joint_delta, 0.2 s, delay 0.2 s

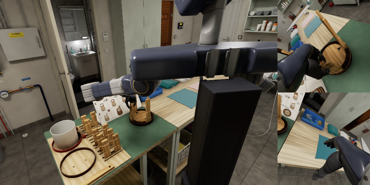R joints 54 67 -64 109 57 -87 23, 500 -199 1232, 0 0 -100, 95 30 0, 96, tips 15 -12 123, 21 106 124, 4 106 125, -13 107 122, -28 104 102. L joints 59 71 -102 66 115 -54 -74, 527 273 1027, 3 -2 -100, -38 92 -3, 14, tips 15 -26 124, 16 -67 125, 6 -43 73, -10 -41 65, -21 -39 58. Torso joints 791. Base. Camera -482 280 1645, 89 -6 -45, -9 -100 -4

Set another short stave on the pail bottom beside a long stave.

R500499499500498501500500 L578558500572505512597500t500500500i500500500m500500501r500501501l500500501 T501 B500500500
